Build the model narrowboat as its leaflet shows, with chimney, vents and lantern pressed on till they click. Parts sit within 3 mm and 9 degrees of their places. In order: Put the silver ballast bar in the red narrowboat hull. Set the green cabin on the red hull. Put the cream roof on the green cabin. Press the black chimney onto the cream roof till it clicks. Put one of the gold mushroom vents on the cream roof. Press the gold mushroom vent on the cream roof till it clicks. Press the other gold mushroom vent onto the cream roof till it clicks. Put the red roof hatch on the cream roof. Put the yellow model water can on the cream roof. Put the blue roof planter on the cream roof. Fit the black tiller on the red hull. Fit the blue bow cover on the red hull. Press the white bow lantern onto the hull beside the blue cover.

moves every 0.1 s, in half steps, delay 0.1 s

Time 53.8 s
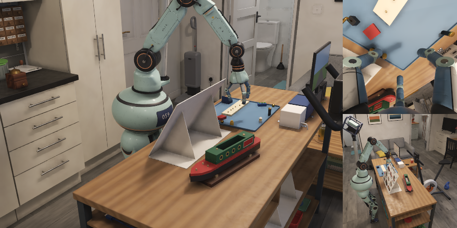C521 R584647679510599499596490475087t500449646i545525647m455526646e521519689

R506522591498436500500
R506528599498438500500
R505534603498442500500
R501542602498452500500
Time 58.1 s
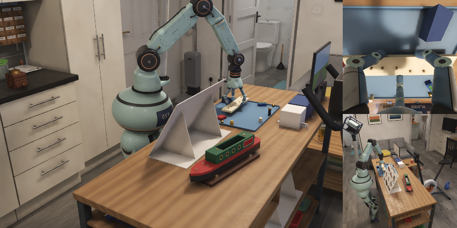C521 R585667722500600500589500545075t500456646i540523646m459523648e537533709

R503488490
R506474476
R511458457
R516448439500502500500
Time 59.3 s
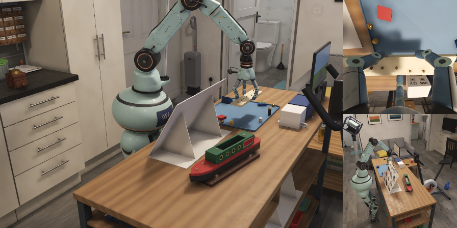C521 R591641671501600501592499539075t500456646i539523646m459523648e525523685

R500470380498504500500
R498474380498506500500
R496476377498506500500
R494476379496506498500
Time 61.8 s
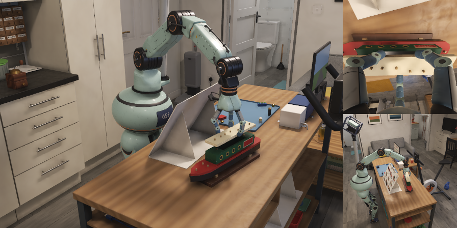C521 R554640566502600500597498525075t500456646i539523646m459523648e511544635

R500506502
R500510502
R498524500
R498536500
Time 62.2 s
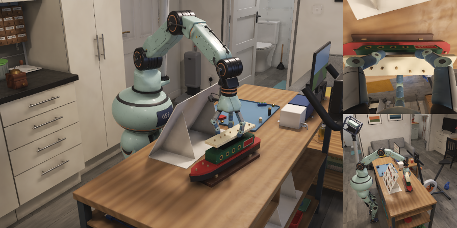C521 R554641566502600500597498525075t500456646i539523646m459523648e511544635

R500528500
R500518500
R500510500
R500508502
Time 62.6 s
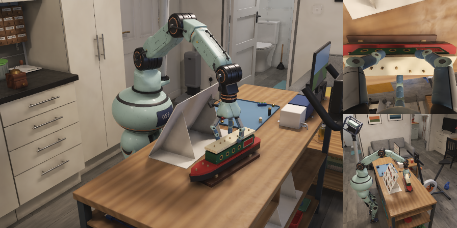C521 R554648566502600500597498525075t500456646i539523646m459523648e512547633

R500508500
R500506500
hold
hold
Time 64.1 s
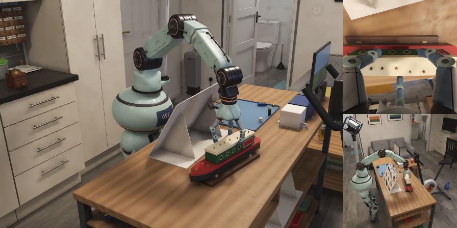C521 R554649566502600499597499525090t500447646i545526646m454527647e512547633

R500484500
R500484500
hold
hold
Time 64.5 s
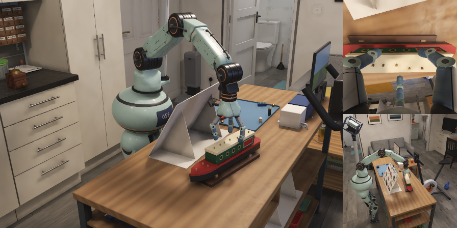C521 R554646566502600499597499525090t500447646i545526646m454527647e512546634

hold
hold
R502492506496500498500t500507500i495497500m505497500
R507484512490500495500t500513500i489494500m510494500
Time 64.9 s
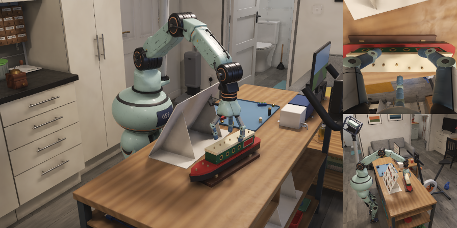C521 R554646566502600499597499525090t500447646i545526646m454526647e512546634

R516476529486500493500t500512500m510494500
R525472548485498491500t500512500i490494500m510494500
R542464571488492493500t500511500i490494500m511494500
R554460590496486498500t500511500i490494500m511494500
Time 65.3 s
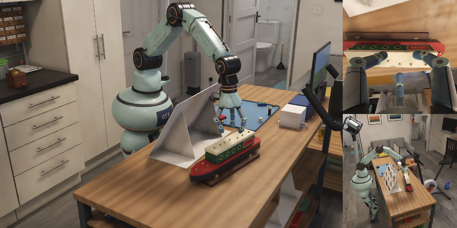C521 R560639577508599488596495528057t500465646i532518646m467519647e511533645

R560466600500480500500t500512500i490494500m511494500
R562476602502476502500t500511500i490494500m511494500
R563482604502472502500t500502500i496498499m504497499
R563486606502472500500t500512495i484491493m516491492
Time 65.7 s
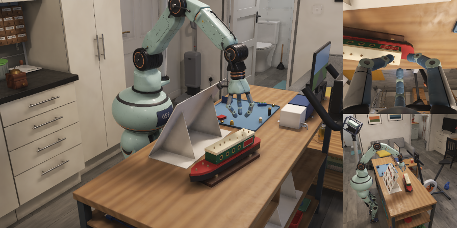C521 R573633599509599490590496544032t500477646i521512646m479512647e514526658

R563490606502472500500t500503499i496498499m505497498
R563496604502470500500t500513495i486492493m515491493
R561502604502470500500t500497503i504502504m496502504
R563506606502470500500t500505499i493496498m506497498
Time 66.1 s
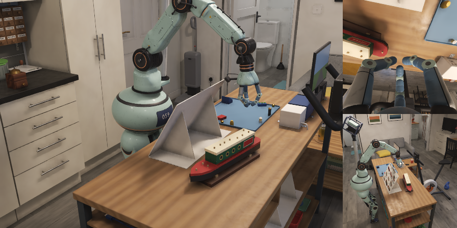C521 R585632619511599492579496561009t500486643i510506642m491505642e517524665

R562512602500472496500t500495503i506503504m494503504
R560518600497472490500t500496502i505503503m494504503
R556524598492472475500i507504503
R552526592486474463500
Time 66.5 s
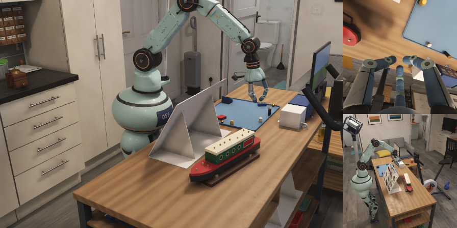C521 R600636644521598492562493578021t500481646i516509646m484509646e522523676

R552530596486472463500
R556534598492472475500
R560538596498472498500
R562540596505472518500
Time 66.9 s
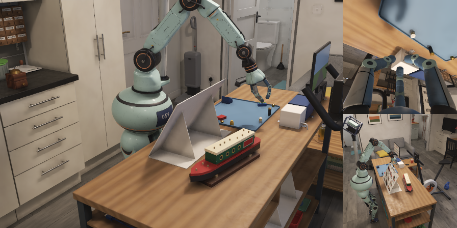C521 R611642663539592491545490589024t500480647i517510647m483510647e524523682

R556542588508478531500
R551542577508484537500
R546540567504488538500
R537538554500492532500
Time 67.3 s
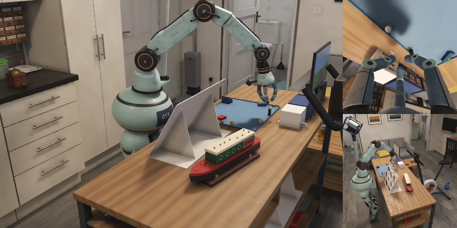C521 R622651682516599499533495594024t500480647i518510647m483510647e540536688

R527536544500496524500
R520530533501498514500
R513524521502500506500
R505520508
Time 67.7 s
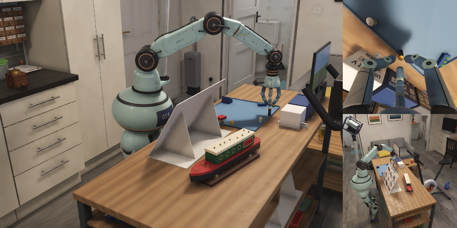C521 R628658691499600500530500595024t500480647i518510647m483510647e552554694

hold
R500502500
hold
hold
R502504498
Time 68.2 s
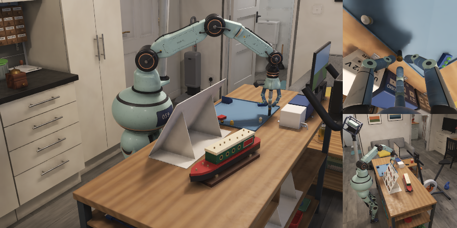C521 R628660691499600500531500595024t500480647i518510647m483510647e552555694

R502510498
R500524500
R500536500
R500536500
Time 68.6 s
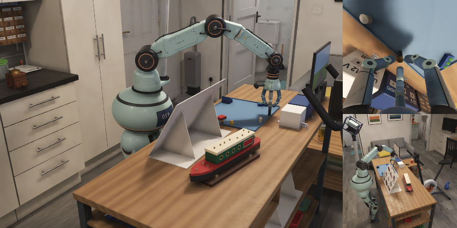C521 R628664691499600500531500595024t500480647i518510647m483510647e554558694

R500528500
R500520500
R502514500
hold
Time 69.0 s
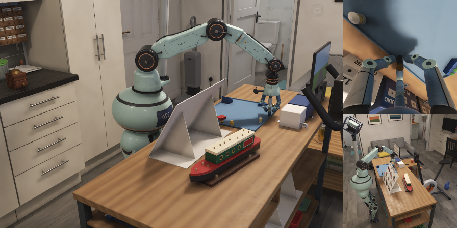C521 R628669691499600500531500595024t500480647i518510647m483510647e555560694

R500502500
hold
hold
Rt500505500i496497500m504497500
hold
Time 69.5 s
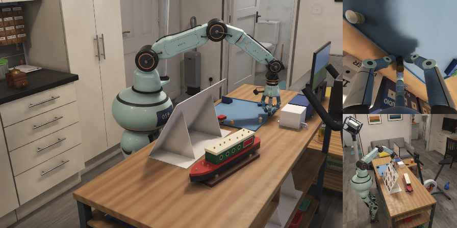C521 R628670691500600500531500595024t500481647i517510647m483510647e555561694

Rt500505500i495497500m504497500
Rt500505500i495498500m505497500
Rt500505500i495498500m505497500
Rt500501499i498499499m502499499
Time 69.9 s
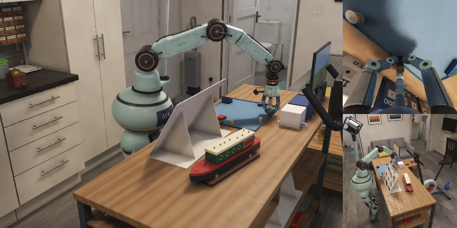C521 R628670691500600500531500595012t500487647i513507648m488507648e555561694

Rt500504497i494496496m505497496
Rt500506496i492495495m508496495
Rt500506497
hold
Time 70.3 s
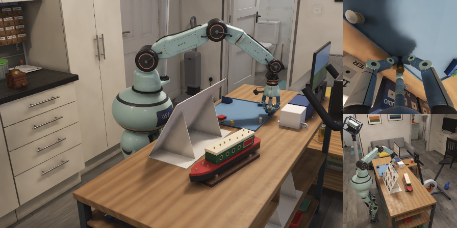C521 R628670691500600500531500595011t500487646i512507647m488507646e555561694

Rt500505498m507496497
hold
hold
R500494500
R500486500
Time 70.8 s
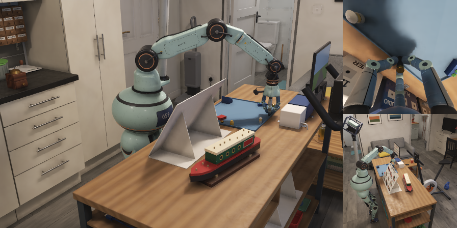C521 R628670691500600500531500595011t500487646i512507647m488506647e555561694

R500476500
R500470500
R500480500
hold
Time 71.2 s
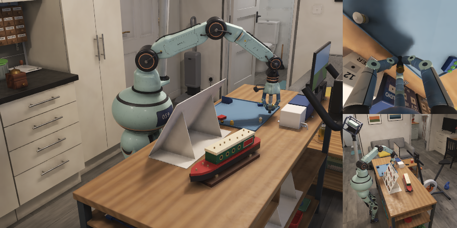C521 R628665691500600500531500595011t500487646i512507647m488506647e554558694

R500500500
hold
R500498500
R498492496498500496500
R495482490499500490500
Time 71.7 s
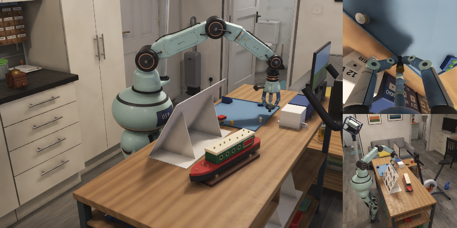C521 R628664691500600500531500595011t500487646i512507647m488506647e553557694

R487470479501500484500
R482462469501502478500
R475450456500504468500
R468440444498508462500
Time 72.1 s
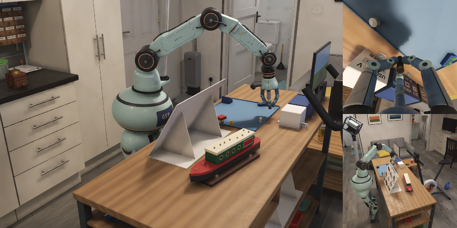C521 R626657686514599500531495595011t500487646i512507647m488506647e548547691

R458434429496514464500
R453436417496520470500
R452442409497526482500
R450448405498526494500
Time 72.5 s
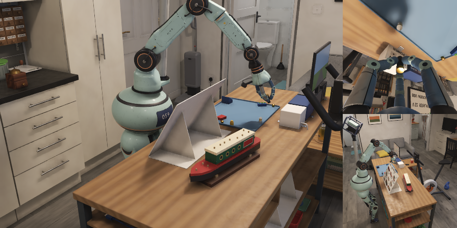C521 R616642667539592493543488590011t500487646i512507647m488506647e528526684

R452454403500526500500
R450456399500528500500
R448462398500528500500
R446470398500528500500
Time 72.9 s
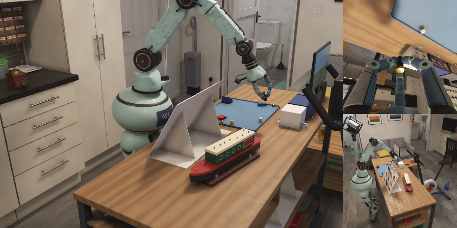C521 R606633648539591487558487581011t500487646i512507647m488506647e521521680

R449476396500528500500
R449482394498528498500
R447490394493526492500
R445498396491526487500
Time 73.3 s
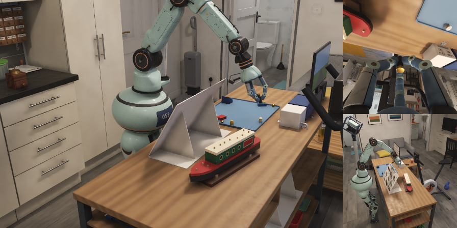C521 R595628625537590479573486567011t500487646i512507647m488506647e513518674

R445502394494528494500
R447508392502528504500
R451510397513526517500
R452512399522524525500
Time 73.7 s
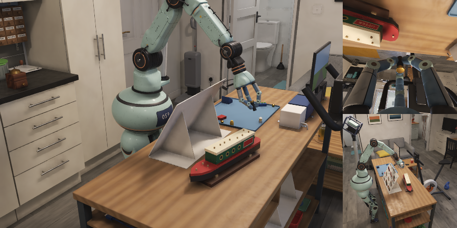C521 R582630599530591472586486549011t500487646i512507647m488506647e511521663

R458514407526520530500
R461516415528514528500
R469518428527508524500
R472520438525504518500
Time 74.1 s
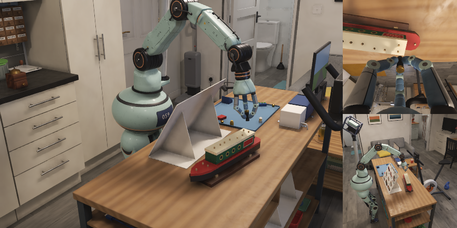C521 R573632582511599487592495538011t500487646i512507647m488506647e514531651

R477520452517502511500
R480520463511502509500
R489520479
R497518490
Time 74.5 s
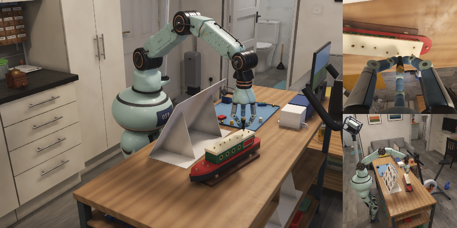C521 R569637573502600500593498536011t500487646i512507647m488506647e517545639

R500510498
hold
hold
hold
R500506500
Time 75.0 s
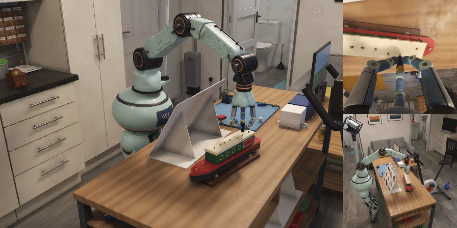C521 R568639572502600499593499536011t500487646i512507647m488506647e518547638

R500514500
R500514502
R500510502
R500510500
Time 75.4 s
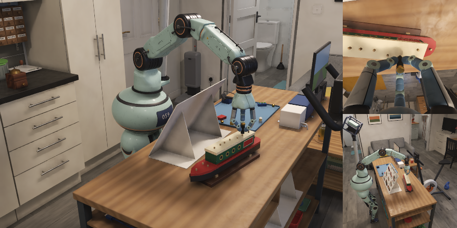C521 R568641572502600499593499536011t500487646i512507647m488506647e518547638

R500512500
R500510500
R500506500
R500504500
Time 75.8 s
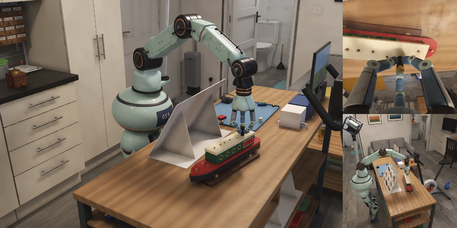C521 R568643572502600499593499536011t500487646i512507647m488506647e518548637

hold
hold
R500504500t500508497i491494495m511494494
R500506500t500516491i480488486m521488485
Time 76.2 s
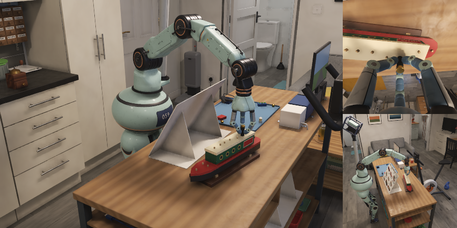C521 R568643572502600499593499536011t500487646i512506646m488506647e518548637

R500512500t500525484i470482475m531483474
R500516500t500527482i467481472m533482471
R500522500
R502526500
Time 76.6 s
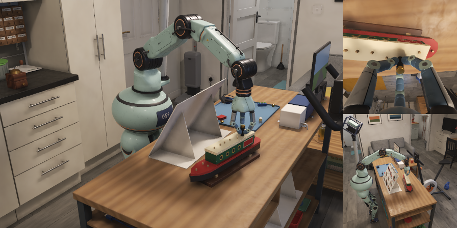C521 R568644572502600499593498536008t500489645i511506645m489506645e518549637

R502526500502500500500
Rm532481473
hold
R502524500
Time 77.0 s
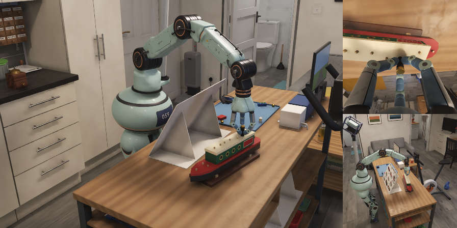C521 R568644572503600499593498536008t500489645i511506645m489506645e518549637

hold
R502518500
R502512500
R502508500
R502502500
hold
